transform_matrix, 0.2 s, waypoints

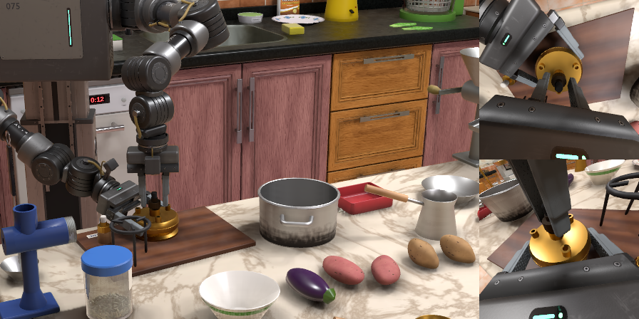R 606 287 39, 54 77 -33, 82 -57 0, 105. L 608 290 88, 0 0 -100, 3 100 0, 36. Camera 2256 312 759, -94 10 -33, 10 100 1
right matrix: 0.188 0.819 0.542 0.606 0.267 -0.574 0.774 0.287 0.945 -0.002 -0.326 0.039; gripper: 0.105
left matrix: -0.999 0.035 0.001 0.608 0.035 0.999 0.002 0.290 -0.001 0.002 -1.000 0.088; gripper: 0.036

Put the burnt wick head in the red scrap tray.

right matrix: 0.188 0.821 0.539 0.606 0.267 -0.571 0.776 0.288 0.945 -0.002 -0.327 0.038; gripper: 0.095
left matrix: -0.851 0.526 0.001 0.608 0.526 0.851 0.002 0.291 0.000 0.002 -1.000 0.088; gripper: 0.037
